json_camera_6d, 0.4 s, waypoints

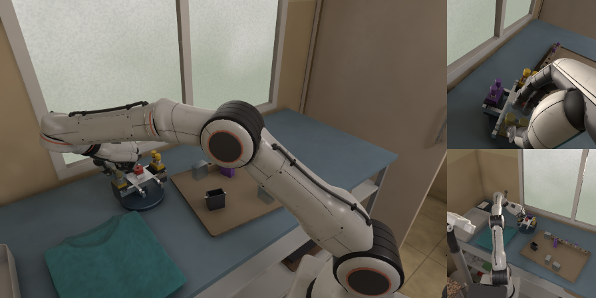R -346 61 932, -24 64 73, 74 -37 56, 30, tips 22 41 176, 34 92 178, 9 92 177, -14 61 79, -31 59 72. Base. Camera 709, 1 -85 -52
{"arm": {"position": [-0.346, 0.061, 0.932], "rotation": [-0.632, -0.674, 0.381, 0.737, -0.373, 0.563], "gripper": 0.030, "thumb": [0.022, 0.041, 0.176], "index": [0.034, 0.092, 0.178], "middle": [0.009, 0.092, 0.177], "ring": [-0.014, 0.061, 0.079], "little": [-0.031, 0.059, 0.072]}, "base": [0.000, 0.000, 0.000]}

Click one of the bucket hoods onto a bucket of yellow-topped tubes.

{"arm": {"position": [-0.347, 0.070, 0.938], "rotation": [-0.632, -0.674, 0.383, 0.738, -0.373, 0.562], "gripper": 0.014, "thumb": [0.027, 0.074, 0.164], "index": [0.032, 0.074, 0.173], "middle": [0.008, 0.078, 0.172], "ring": [-0.014, 0.062, 0.079], "little": [-0.030, 0.059, 0.073]}, "base": [0.000, 0.000, 0.000]}
